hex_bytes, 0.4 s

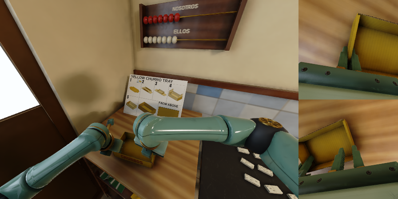R 10 404 257, 4 95 30, 91 9 -41, 20. L -158 467 313, 13 90 42, 96 0 -28, 6. Base. Camera 1244, 0 51 86, 100 0 0

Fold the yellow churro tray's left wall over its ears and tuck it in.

8AD5C27D789F552A56ED0800800800800800800F42800800800
